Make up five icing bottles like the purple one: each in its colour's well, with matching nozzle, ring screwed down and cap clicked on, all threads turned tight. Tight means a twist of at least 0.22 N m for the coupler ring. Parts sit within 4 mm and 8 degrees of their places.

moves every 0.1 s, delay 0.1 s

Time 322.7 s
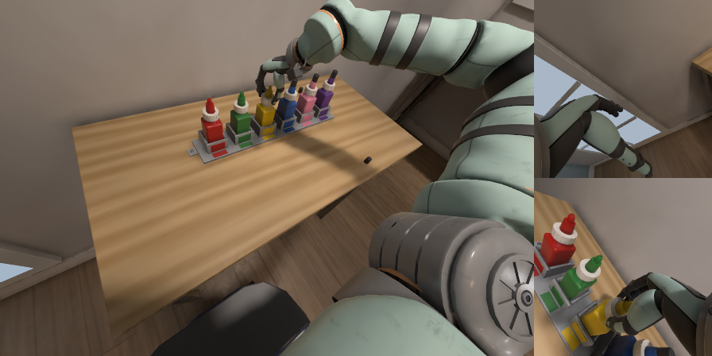C555 R512572363500600500428500569029t513519604i518561605m504560605e594517313 L377531241500600500577500436080t513510603i518411604m503410605e390519158

R501499498500533500500
R500499499500547500500e479489510
R500499499500551500500t502514497i500490498
R500499499500552500500t502516496i500489498m500495498
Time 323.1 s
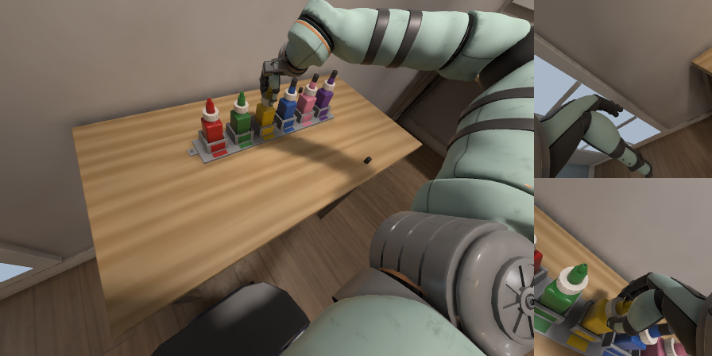C555 R512572363500600499482501598029t512519604i518561605m503561605e587513316 L377531241500600500577500436080t513510603i518411604m503410605e390519158

R500499499501552499500t503518495i500488497m500494498e454482514
R501499499501552499500i499488497
R501498499500552499500
R500498499500552500500
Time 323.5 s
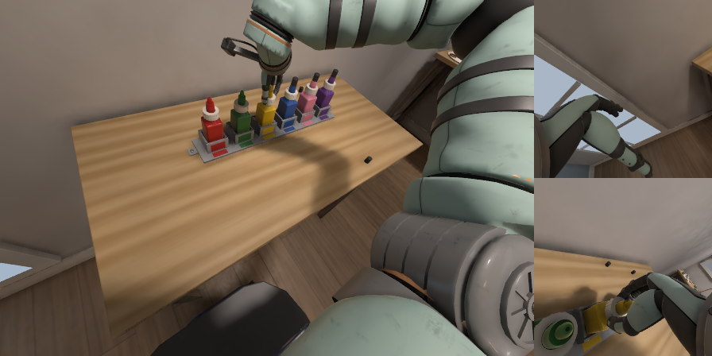C555 R512571363500600500548500587029t512519604i518561605m503560605e573508320 L377530240500600500577500436080t513510603i518411604m503410605e391519158

R500499499500552500500
R501499499500552499500
R501499499500552499500
R501499499500551500500
